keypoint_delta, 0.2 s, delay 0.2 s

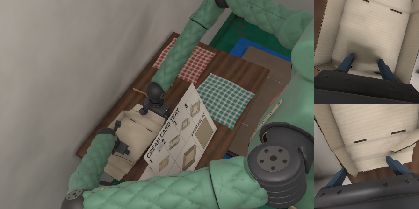R -13 1504 1021, 0 100 0, -83 0 56, 110. L -178 1517 859, 18 94 30, 85 0 -53, 70. Base. Camera 1534, 0 81 59, 100 1 0

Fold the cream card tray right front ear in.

R471501514495501502503501497 L501506499493502503501500499 B500500500
